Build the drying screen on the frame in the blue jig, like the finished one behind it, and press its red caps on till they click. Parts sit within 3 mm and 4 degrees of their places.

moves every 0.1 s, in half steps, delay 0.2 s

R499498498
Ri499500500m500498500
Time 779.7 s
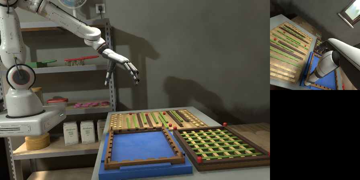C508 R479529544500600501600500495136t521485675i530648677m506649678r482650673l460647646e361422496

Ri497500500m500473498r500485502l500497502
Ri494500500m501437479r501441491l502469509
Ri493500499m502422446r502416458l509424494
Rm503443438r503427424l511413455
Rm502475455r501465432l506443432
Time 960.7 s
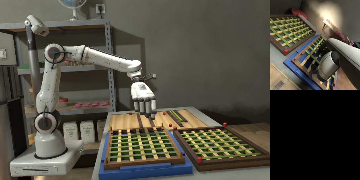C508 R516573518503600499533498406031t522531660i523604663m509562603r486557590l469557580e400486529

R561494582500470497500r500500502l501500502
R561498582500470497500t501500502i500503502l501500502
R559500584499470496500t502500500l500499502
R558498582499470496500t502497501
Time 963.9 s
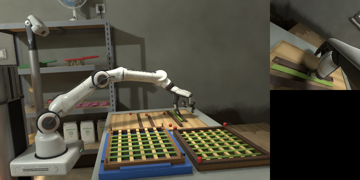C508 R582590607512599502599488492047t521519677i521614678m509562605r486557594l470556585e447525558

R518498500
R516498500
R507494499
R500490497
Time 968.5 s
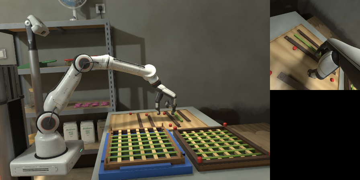C508 R545586597490600500598510515047t521519677i521613678m509562605r486557594l470556585e427500546

hold
R503498500502502499500t501504496i500494490
R507498505t501509488i501489480
R509498508500502497500t502512478i502489480
R513498510t501506485i502491488
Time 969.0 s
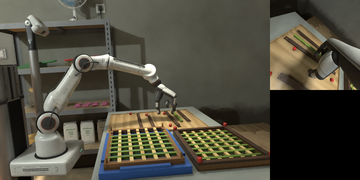C508 R547586597491600500599509514034t522527670i522603663m509562605r486557594l470556585e427500546

R516498513500502497500i502490497
R517498514500502497500t500505497i501490500
R518498516499502496500t501511497i501489500
R523496518501502494500i500494499
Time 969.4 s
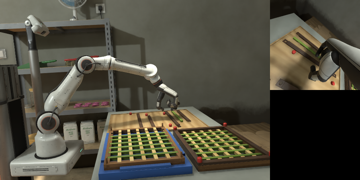C508 R551586601492600500599508512022t523533656i524592657m509562605r486557594l470556585e430503548

R527498519501504494500t501507499i500495499
R528498521501504494500t500507500i500498500
R528500524501502494500t500497500i500498500
R528502521501504494500t500499499i501495499m500500498r500500498l500500498
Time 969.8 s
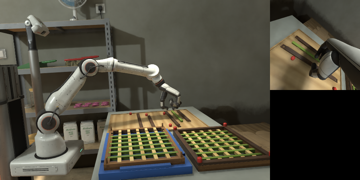C508 R556586605495600500599505510010t524543655i525587657m509561605r486557594l470556585e434507551

R527506519501504494500t500501500i500499500m500500501r499500500l500499500
R523510518501502494500t500506500r500500501l500500501
R516512513501502494500t501504499i500499499m500501501r500500501l500500501
R513514510502502496500t501502500i500501500m500501501
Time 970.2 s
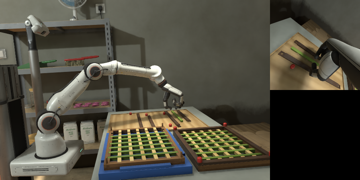C508 R562588610498600500600502508008t524544655i525585657m509561605r486557593l470555584e439513555

R508514506502502496500i500498499m500501500
R503516503t500503499i500497499m500500497r500501497l501500497
R498514501500502497500t500501500i500501500m500500501r499500500l501500500
R499510498m500500501r500500501
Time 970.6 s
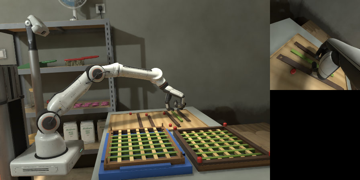C508 R565592612501600501600499506004t525547654i525584656m509562603r486557592l470556583e440515556

R499504498i500502501
R499500498
hold
hold
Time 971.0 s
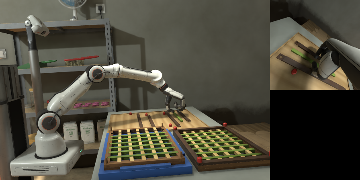C508 R565593612501600501600499506005t525547654i526586657m509562605r486557594l470555585e440515557

R497506497
R499516496500500497500
R499520496
R499514498
hold
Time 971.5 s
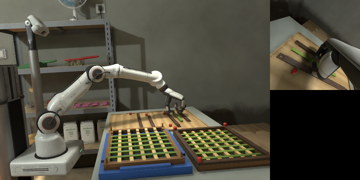C508 R565596611502600500600498506005t525547654i526586657m509562605r486557594l470555585e440515557

hold
hold
R499498498t499505500i500495500
hold
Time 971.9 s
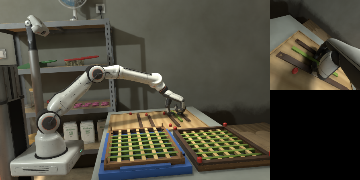C508 R565597611503600501600497506005t525547654i526586657m509562605r486557594l470555585e440516557

Rt500505500i501495500
Rt500499500i500498499
Rt501501499i501497498m500500499r500500499l500500499
Rt501504498i501495497m500500496r500500496l500500497
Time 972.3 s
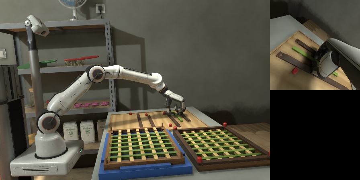C508 R565597611503600501600497506000t524550655i526582657m509562605r486557594l470555585e440516557

Rt501506497i501495497m500499495l501500496
Rt500502499i500498499m500500495r500500496
Rt500504499i500497499m500500495r500500496l501501496
Ri500496499m500500496r500500496
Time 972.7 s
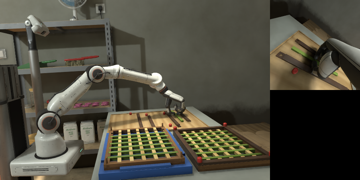C508 R565597611503600501600497506000t524551654i526581656m509562600r486557590l470556581e440516557

Rt501505498i501495498m500500496r500500496l500501497
Rt501506498i501494498m500500496r500501496l500501497
Rt501507497m500500496l500501497
Rt501508497i501493497m500501496r499501497l500501497
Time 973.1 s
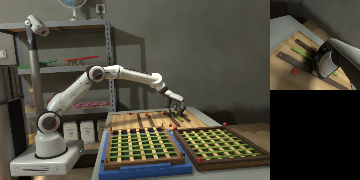C508 R565597611503600501600497506000t524551654i526581656m509562595r486557585l470557577e440516557

R499496498m500501497r499501497l500501497
R499482498
R497464497t501508496m500501498r500502498l500501498
R494444492500508500500
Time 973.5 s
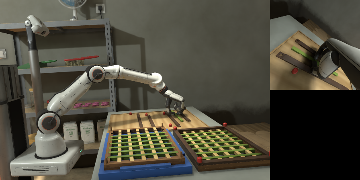C508 R565595611503600501600497506000t524551655i526581657m509563591r486558581l469558573e440515557

R489434483500516500500
R475432464500524497500r499502498
R463438443500532497500
R453450427497536497500
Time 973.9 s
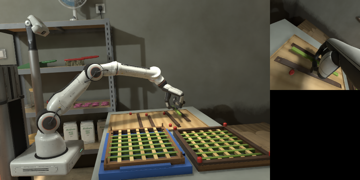C508 R561582606504600501600496491000t524551655i526581657m509564590r486560580l469559572e436510555

R448468419496536498500
R445482415497536500500
R446488413497536500500
R444494411497536500500
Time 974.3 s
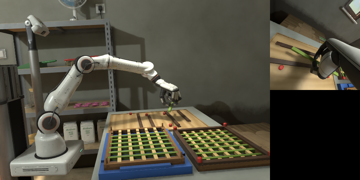C508 R552576590506600500594494468000t524551655i526581657m509564590r485561579l469559572e424499549

R443498412497536500500
R443498412494536499500
R444498411494536499500
R444498411496538501500
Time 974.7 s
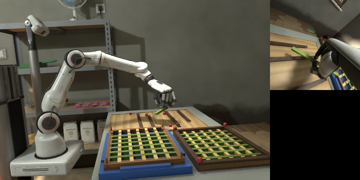C508 R540576572507600497582492443000t524551655i526581657m509564590r485561579l469559572e415492542

R443498410496538501500
R446500413496536501500
R444500411496536501500
R444498411496538501500
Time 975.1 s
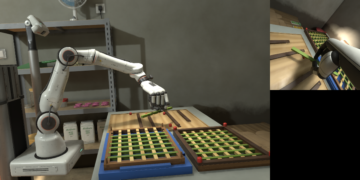C508 R529576552507600494563491423000t524551655i526581657m509564590r485561579l469559572e407489537

R443498410496538501500
R444502411496538501500
R444502414496536501500
R444506414494536502500
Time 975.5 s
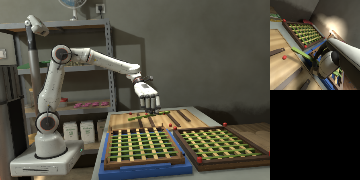C508 R515576531506599491537489408000t524551655i526581657m509564590r485561579l469559572e402486533

R448508416494536502500
R454516426496532501500
R463520440496526501500
R475526461497520503500
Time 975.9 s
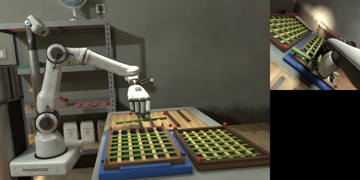C508 R506578515504599488515488402000t524551655i526581657m509564590r485561579l469559572e398485530

R486530477497512503500
R495518491498506501500
hold
hold
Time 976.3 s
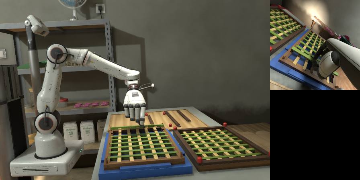C508 R502583510502599487506486401000t524551655i526581657m509564590r485561579l469559572e401486530

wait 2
R498500501
hold
R500500500
hold
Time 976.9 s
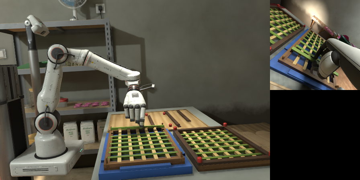C508 R502583510501599486505486401000t524551655i526581657m509564590r485561579l469559572e401486530

hold
hold
R496508495500500497500
R495516494501500494500
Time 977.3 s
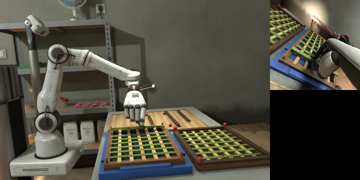C508 R503583510501599486505486401000t524551655i526581657m509564590r485561579l469559572e401486530

R496518495
R499512498
R498506501
R498502504
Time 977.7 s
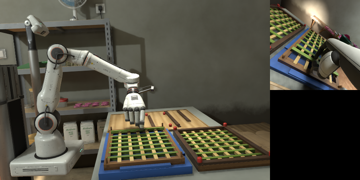C508 R502587509504599487505486401000t524551655i526581657m509564590r485561579l469559572e401486530

R498502507
hold
R498502504
R498502501502500499500
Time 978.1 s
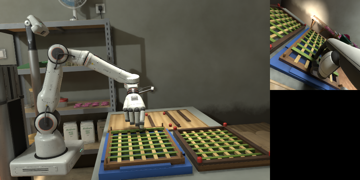C508 R502587510504599486505486401000t524551655i526581657m509564590r485561579l469559572e401486530

R497504497508500501500
R499506496516500500500
R499508496518502500500
R498508494517500502500
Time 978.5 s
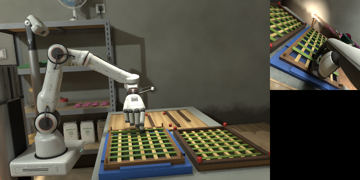C508 R502589511504600494505494400000t524551654i526581657m509564590r485561579l469559572e400486529

R499504496511500501500
R499500498504500499500
hold
hold
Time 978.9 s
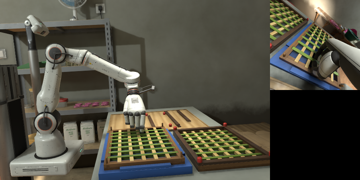C508 R502590510503600501505501400000t524551654i526581657m509564590r485561579l469559572e399485528

R499502498t501506497i501495498
Rt500502499i500498499
Rt500499500i500501500
R499500498i500502500
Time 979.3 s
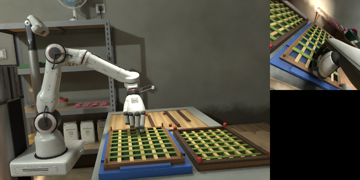C508 R502590510504600501505501400000t524551655i526581657m509564590r485561579l469559572e399485528

R497498500t500498500i500503500
R497496500t500497500i499503500
R498484501500498500500t500497500i499503500
R500470503500496500500i499503500m500499506r500499502l500499502
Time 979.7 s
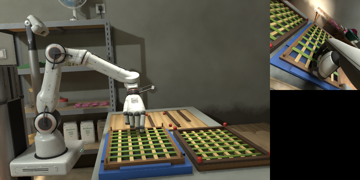C508 R502589511503600501505501400004t524549655i525584657m509564590r485561579l469559572e399485528

R500462516500488500500i500502500m500499508r500497509l501497508
R499464530500480500500t500498500i500502500m500500508r500498507l501498506
R500468547500472500500t500497500i499503500m499500509l502497506
R500474560498468501500m500500503r501498505l501498504
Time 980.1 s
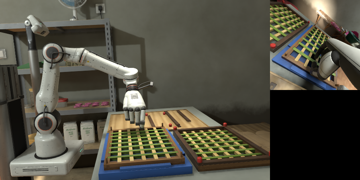C508 R502582514503600501514500401006t524547654i525586657m509563597r486558586l469556578e394484528

R499480568498466501500i500502500m500500503
R498486569501466502500m500500503r500498504
R499490571503464500500r500500503l500501502
R500492572502464499500
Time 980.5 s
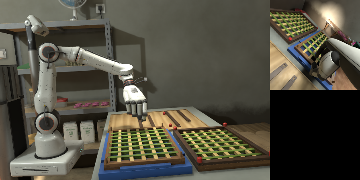C508 R502578531502600500541499409010t524544654i525589657m509562603r486556591l470554582e389484528

R499494574502466499500i500499500m500500502r500501502
R498496572503466500500l501500501
R499496574503464500500
R499498571501464502500
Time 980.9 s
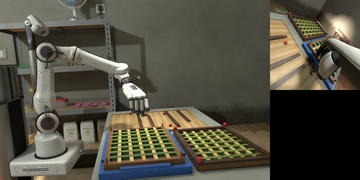C508 R502577547502600500564499423010t524544654i525589657m509562605r486557594l470555584e386483528

R500500572501464502500
R500500572503466500500
R499502571503466500500
R499504571503466500500
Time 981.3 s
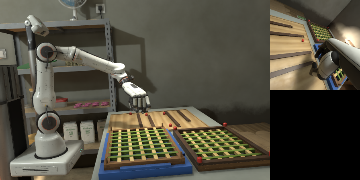C508 R502577564501600500583499444010t524544654i525589657m509562605r486557594l470555584e385483528

R500508572503464500500
R499510571502464499500
R498516569502466499500
R499520568503466500500
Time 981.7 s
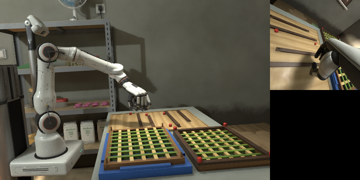C508 R502579578501600499594499465010t524544654i525589657m509562605r486557594l470555584e387484530

R500528565503464500500
R500536557504466499500
R498542541504470499500
R498542525503476500500
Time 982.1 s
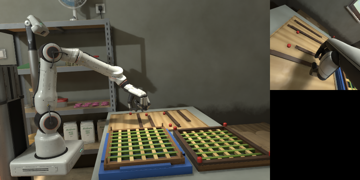C508 R502586594501600499600499493010t524544654i525589657m509562605r486557594l470555584e390484533

R500538513503484500500
R500532503503490500500
R499518498
R500504497
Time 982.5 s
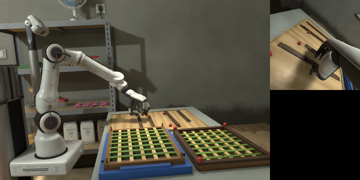C508 R502593597500600499600500505010t524544654i525589657m509562605r486557594l470555584e393485535

R500498497502500499500
hold
hold
R498508494
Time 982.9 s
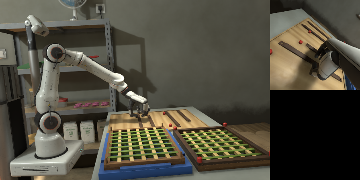C508 R502594597501600500600499505010t524544654i525589657m509562605r486557594l470555584e393485535

R498516494502500499500
R497518497
R499514498
R499508498
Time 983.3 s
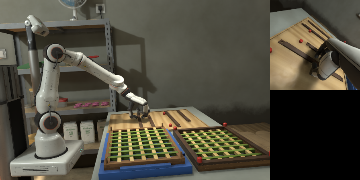C508 R502597596501600501600499505010t524544654i525589657m509562605r486557594l470555584e394485535

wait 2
Rt500502500i500497500
Rt500505500i500495500
Ri500495500
Ri500494500
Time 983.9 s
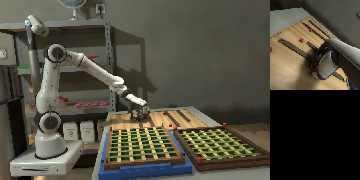C508 R502598596501600501600498505008t524545654i525588657m509562605r486557594l470555584e394485536

Rt500498500i500499499
Rt501501499i501496498m500500499r500500499l500501499
Rt501505497i501495496m500499495r500500496l500501497
Rt501507497i501494497l501500496
Rt500503499i500498499m500500495r500500496l501501496
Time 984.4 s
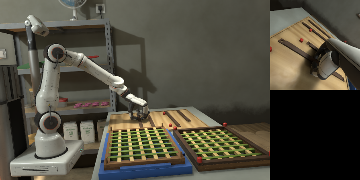C508 R502598596501600501600498505004t524547654i526584656m509562605r486557593l470555584e394485536

Rt501505499i501496499m500500495r500500496l501501496
Rt501506498i501495498r500500496
Rt501507498i501494498m500500496r500501496l500501497
Rt501507497i501493497m500500496r499501496l500501497
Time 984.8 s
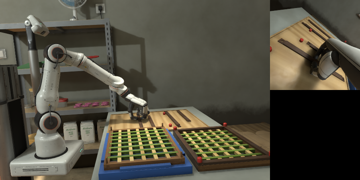C508 R502598596501600501600498505003t524548654i526583656m509562598r486557588l470557579e394485535

R499496498
R499482498t501508497m500501496r499501496l500501497
R500464497
R502444490
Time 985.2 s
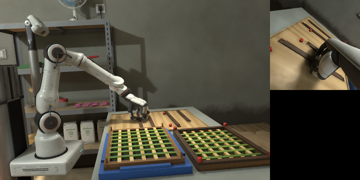C508 R502598596501600501600499505003t525548655i526583657m509562593r486558584l470558575e394485535

R505432478500500497500m500502498r500502498l500501498
R511428454
R515436430500500497500
R522450411500500497500m500500499r500502499
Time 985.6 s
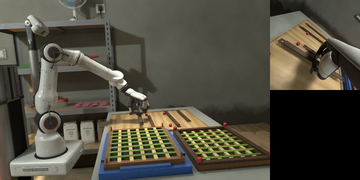C508 R503583591503600501600497505004t525548655i526583657m509564590r486560580l469559572e387484530

R526468400499500496500
R527484395499500496500
R525492396499500496500
R527496395499500496500
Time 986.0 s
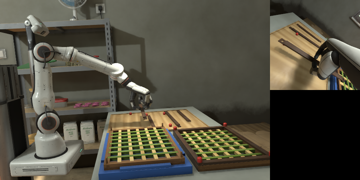C508 R508576573506600501600494506004t525548655i526583657m509564589r486561579l469559572e381483525

R525498393499500496500
R525500396499502496500
R525498393498502494500
R525498396498500494500
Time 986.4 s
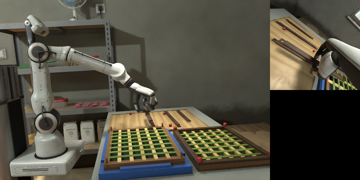C508 R515575547509600502599491505004t525548655i526583657m509564589r486561579l469559572e379483525

R528500393498500494500
R528500393499500496500
R525500396499500496500
R525498393498500494500
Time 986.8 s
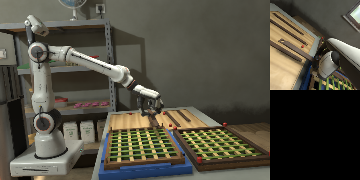C508 R522575524512599502599488506004t525548655i526583657m509564589r486561579l469559572e384483524

R525500396498500494500
R526500397
R525502401499500496500
R522504411498500494500
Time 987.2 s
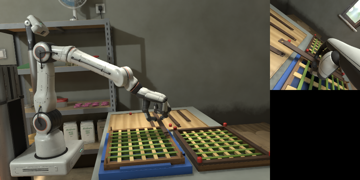C508 R528575501515599502599484506004t525548655i526583657m509564589r486561579l469559572e392484521

R518506425
R513510447
R507512468500502497500
R501508486
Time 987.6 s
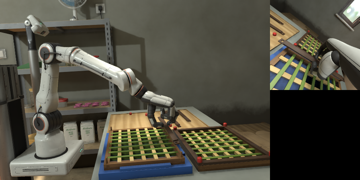C508 R532577485518598502598482506004t525548655i526583657m509564589r486561579l469559572e400486516

R497502497499500498500
hold
R498498501
hold
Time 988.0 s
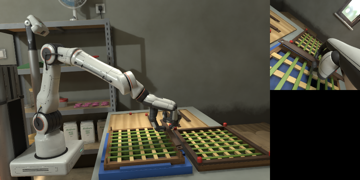C508 R533578482519598502598481506004t525548655i526583657m509564589r486561579l469559572e401486515

hold
R497506500500500497500
R499514498500498497500
R499514498
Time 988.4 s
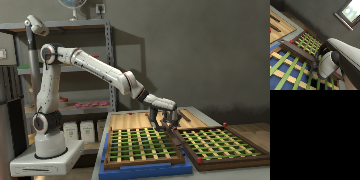C508 R533580482520598502598480506004t525548655i526583657m509564589r486561579l469559572e401486515

R500510500
hold
R501500502
R504500502
